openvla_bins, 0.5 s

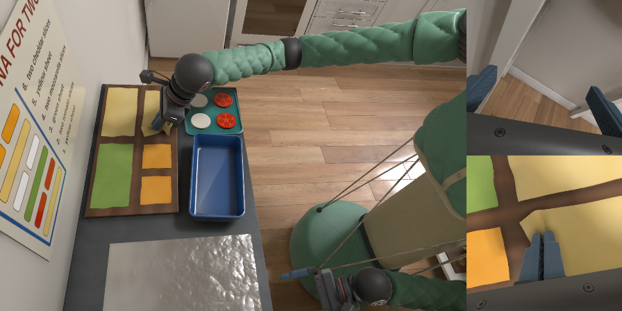R -211 -85 799, -58 49 65, -12 -84 53, 3. L 153 383 771, -94 27 19, -24 -96 18, 110. Camera 1559, 15 -54 -83

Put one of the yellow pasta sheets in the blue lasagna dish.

137 81 75 128 128 128 11 128 128 128 128 128 128 255
